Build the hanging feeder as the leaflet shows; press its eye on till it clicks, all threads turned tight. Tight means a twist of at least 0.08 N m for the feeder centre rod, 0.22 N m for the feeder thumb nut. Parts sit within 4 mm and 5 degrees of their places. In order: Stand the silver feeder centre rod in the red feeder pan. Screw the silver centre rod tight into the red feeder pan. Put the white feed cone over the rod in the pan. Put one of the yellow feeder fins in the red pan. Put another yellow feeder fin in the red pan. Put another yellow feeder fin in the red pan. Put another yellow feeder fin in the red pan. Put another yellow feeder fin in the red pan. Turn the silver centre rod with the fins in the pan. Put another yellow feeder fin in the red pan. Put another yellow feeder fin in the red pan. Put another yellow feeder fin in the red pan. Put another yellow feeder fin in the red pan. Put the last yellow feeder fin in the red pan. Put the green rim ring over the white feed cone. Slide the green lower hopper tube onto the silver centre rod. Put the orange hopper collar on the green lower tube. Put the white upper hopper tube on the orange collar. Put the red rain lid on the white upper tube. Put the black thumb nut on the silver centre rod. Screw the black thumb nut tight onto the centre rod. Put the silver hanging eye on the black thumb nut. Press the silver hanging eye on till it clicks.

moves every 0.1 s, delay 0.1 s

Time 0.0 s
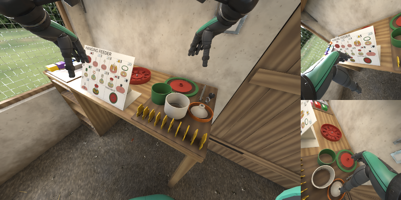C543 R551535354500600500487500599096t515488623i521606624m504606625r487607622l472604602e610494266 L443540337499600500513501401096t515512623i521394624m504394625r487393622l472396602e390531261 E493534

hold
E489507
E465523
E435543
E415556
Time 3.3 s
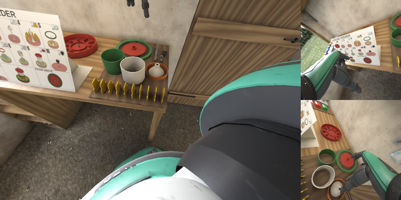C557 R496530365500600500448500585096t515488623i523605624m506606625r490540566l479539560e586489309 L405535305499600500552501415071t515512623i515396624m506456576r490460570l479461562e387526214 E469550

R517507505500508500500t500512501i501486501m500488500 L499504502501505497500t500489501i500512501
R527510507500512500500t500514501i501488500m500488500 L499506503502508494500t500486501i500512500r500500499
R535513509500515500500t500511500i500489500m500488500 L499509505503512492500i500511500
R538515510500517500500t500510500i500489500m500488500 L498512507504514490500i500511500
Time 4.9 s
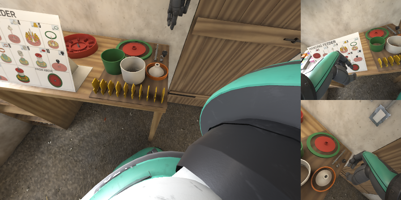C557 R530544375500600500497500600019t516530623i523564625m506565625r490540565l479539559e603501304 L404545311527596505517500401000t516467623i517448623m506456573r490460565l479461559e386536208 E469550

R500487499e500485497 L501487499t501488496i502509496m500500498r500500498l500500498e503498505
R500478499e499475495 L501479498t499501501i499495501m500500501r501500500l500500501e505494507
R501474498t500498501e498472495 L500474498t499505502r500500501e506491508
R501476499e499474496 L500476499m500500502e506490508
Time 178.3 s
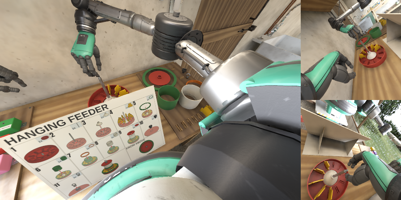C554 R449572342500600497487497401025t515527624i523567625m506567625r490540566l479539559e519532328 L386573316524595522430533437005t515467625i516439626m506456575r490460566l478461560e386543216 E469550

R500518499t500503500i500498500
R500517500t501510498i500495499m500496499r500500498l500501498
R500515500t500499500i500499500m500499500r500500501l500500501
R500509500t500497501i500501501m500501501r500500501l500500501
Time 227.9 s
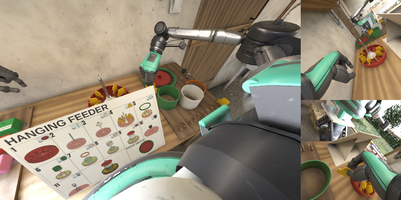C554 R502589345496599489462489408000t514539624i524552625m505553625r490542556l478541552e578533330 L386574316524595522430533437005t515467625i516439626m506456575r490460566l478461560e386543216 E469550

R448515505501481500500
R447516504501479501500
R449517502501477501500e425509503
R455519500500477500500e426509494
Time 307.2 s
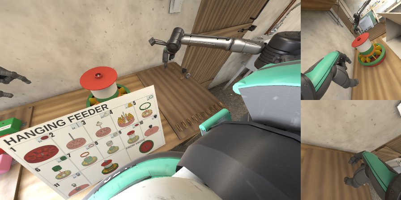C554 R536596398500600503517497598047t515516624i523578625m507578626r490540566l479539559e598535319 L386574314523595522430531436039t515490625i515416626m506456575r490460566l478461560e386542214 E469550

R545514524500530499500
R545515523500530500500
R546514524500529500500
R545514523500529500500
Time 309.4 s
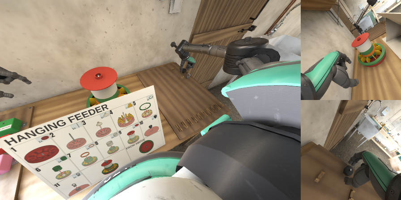C554 R574620418502600501587498549047t515516624i523578625m507578626r490540566l479539559e580544329 L386574314523595521430531436039t515490625i515416626m506456575r490460566l478461560e386543214 E469550

hold
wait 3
R500500500500499500500t500505500i500495500m500495500 L510494511495494499500t500494500i500505500
L518490519491490499500t500488500i500510500
R501500500500499500500i500495500m500494500 L515493514493493500500t500488500i500511500
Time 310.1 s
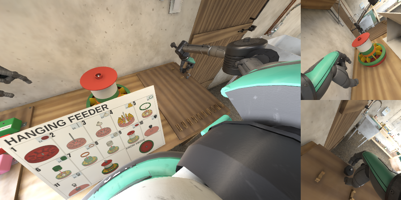C554 R574619419502600501586498550043t515518624i523575625m507576626r490540566l479539559e580544329 L388572318522596518434529431035t515487625i515419626m506456575r490460566l478461560e386541217 E469550

R501500500500498501500t500504500i500495500m500494500 L505497505498497500500t500489500i500512500
Ri500495500m500494500 Lt500490500i500513500
R499499499501498500500t500504500i500495500m500494500 Li500506500
Rt500504500i500495500m500494500 Lt501494498i501507498m500500499r500500499l501500499
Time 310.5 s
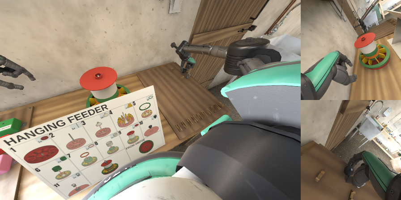C554 R574619419501600502585498552032t515522624i523569625m507569626r490540566l479539559e581544329 L390571320522596516437526427013t515473625i515434626m506456574r490460566l478461560e386541218 E469550

R500500500500499500500t500499500i500495500m500500499 Lt500498500i500504500m501500500l501500500
R501500500500498500500t500501500i500499500m500498499 Lt500498499i500503499
R501498500t501510498i500497499m499495498r500500499l500501499 Lt501491498i501509498m500500498r500500498l500500499
R500488500t502519496i499494498m499491497r500500497l500500498 Lt500499500i500501500m499500500r500500501l499500500
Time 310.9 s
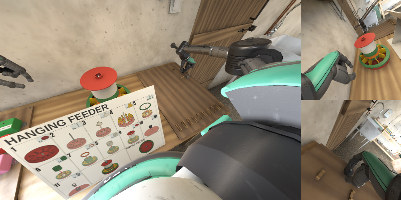C554 R574619418501600502584498554031t515521625i524566626m507567625r490540566l479539559e582544328 L390571320522596516437526427006t515469624i516439625m507456574r490460566l479461560e386541217 E469550

R498476500500498500500l501500497 Lt500498500i500502500r500500501l500500499
R494468499500489500500i499493498m500491497r500500497l501500497 Lt500492497i501508497m500500498r500499498l500500498
R487463498500478500500t501516496i499492498r500500497 Lt499502501i499497501m500500501r500499500l501500501
R478461497500472500500t501518496m500490497r500500497l500500498 Lr500500501
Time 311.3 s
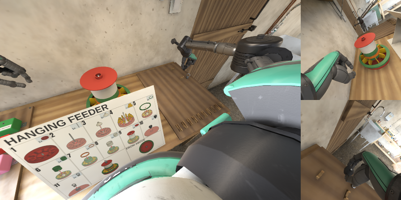C554 R572609418501600502577498564028t515523624i523566625m506566625r490540562l479539556e589539325 L390571320522596516437526427000t516462622i517446623m506456572r490459565l478461558e386541217 E469550

R470462495500469500500t501519495i499491497r500500497l500500498 Lm500500502
R464464493500468500500t501520494m500489496r500500497l500501498
R460466492500468500500t501522494i499490497m500488495l500501498 L500500500i500499500
R458468490500468500500r500501498l500501498
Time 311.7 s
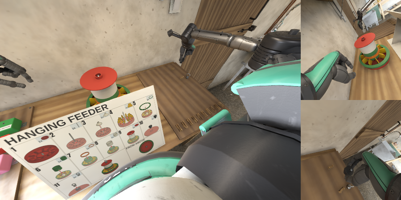C554 R558593416501600503540497592027t515523624i524566625m506566626r490540559l479540553e596535321 L390571320522596516437526427005t514468625i515439626m506456575r490460566l479461560e386541218 E469550

R458469488500469500500l500501498e504490498
R458470487500469500500e502492498
R458471485500468500500r499501499l500501499e500496500
R458474483499468500500e498495502
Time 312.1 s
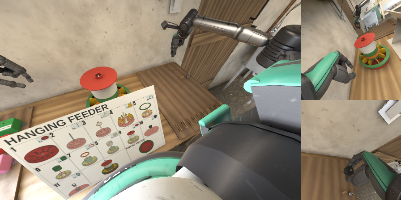C554 R539579410500600503492497600027t515523624i524566625m507566625r491541557l478541551e597532320 L391571320522596516437526427005t514468625i516439625m506456575r490460566l479461560e386541217 E469550

R458474482499468500500
R460475479500468500500r500502499
R461476476500468501500
R463478474499468500500
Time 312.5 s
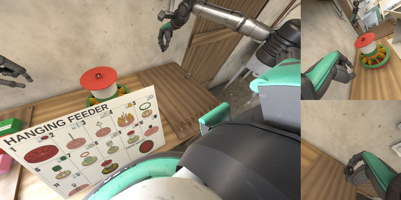C554 R522568401499600503446497584027t515523624i524566625m507566625r490542556l478542551e595530321 L391571320522596516437526427005t514468625i516439625m506456575r490460566l479461560e386541217 E469550

R463479472499468500500
R463481470500469500500
R464482469499469500500 L502501502499499500500
R465483468499468500500e482494511 L515509515494493498500
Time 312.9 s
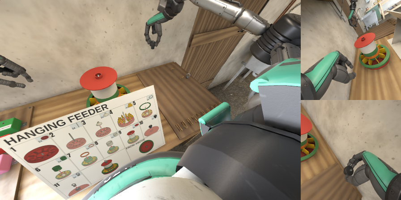C554 R505559388498600503413497550027t515523624i524566625m507566625r490543556l478542551e590529325 L391571320522596516437526426005t514468625i516439625m506456575r490460566l479461560e386541218 E469550

R464484467499468500500e479493511 L529518527489487497500
R464485467499468500500 L532529529488486497500
R464487466499468500500 L529536526490487497500
R462489465499468500500 L527542522491488496500e507509519
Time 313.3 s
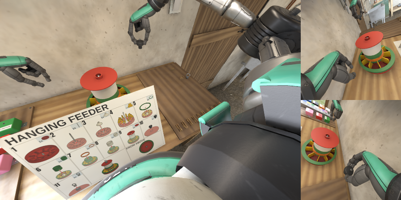C554 R489552374498600501400498503027t515523624i524566625m507566625r490543556l478542551e578527330 L402581330524597505452517414005t514468625i516439625m506456575r490460566l479461560e389543226 E469550

R460489465500468500500 L525543521492488496500e508509520
R459490467500469500500 L524543521491488495500e511511522
R459492468500469500500 L523542521491487495500
R461496470499468500500e450494504 L519539518491487494500
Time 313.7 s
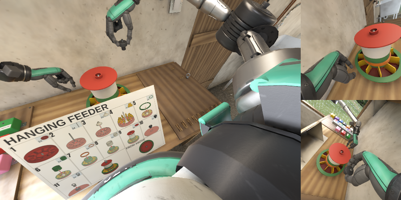C554 R472547359498600500410498456027t515523624i524566625m507566625r490543556l478542551e560525335 L413599339531595497469507405005t514468625i516439625m506456575r490460566l479461560e394547236 E469550

R463502472499468500500 L513534513492487494500
R465507474500469500500 L506526507494490495500
R468513476500469500500 L502518502496493497500
R474519482500469500500 L500509500
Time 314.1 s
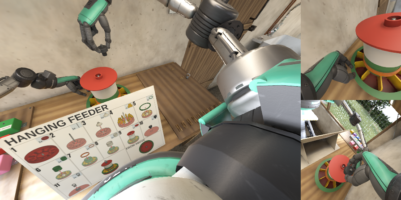C554 R456549347498600498441498419027t515523624i524566625m507566625r490543556l478542551e536525333 L418613343540592492485498401005t514468625i516439625m506456575r490460566l479461560e398552241 E469550

R480525486500471500500 L500502500500499500500
R488526491501476500500
R495523495501481500500
R498516499500487500500
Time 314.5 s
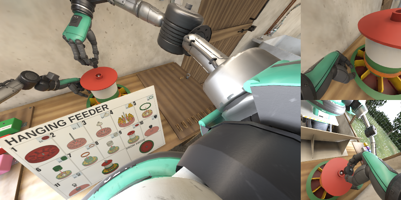C554 R449560342499600498478498402027t515523624i524566625m507566625r490543556l478542551e520529328 L419614344540591493487498401005t514468625i516439625m506456575r490460566l479461560e398552241 E469550

R499511500500493500500
R500505500
L500500500
R501499500500500500500
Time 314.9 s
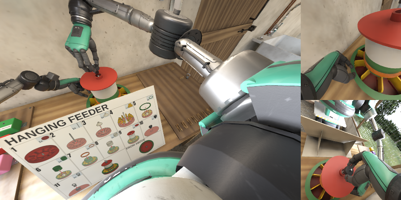C554 R448564342500600498487498401027t515523624i524566625m507566625r490543556l478542551e518530327 L418614344540591493487498401005t514468625i516439625m506456575r490460566l479461560e398552241 E469550

hold
hold
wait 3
R501503498501500500500 L500503500500499500500
R501507497502500499500e504500503 L500507500
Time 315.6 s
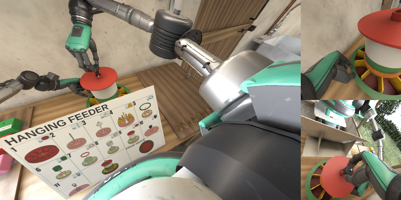C554 R449564341500600499487499401027t515523624i524566625m507566625r490543556l478542551e518530327 L418615344540591493488498401005t514468625i516439625m506456575r490460566l479461560e398552241 E469550

R500509498e504500501 L500509500
R500507499 L500509500
R500506499
R501506500 L500501499
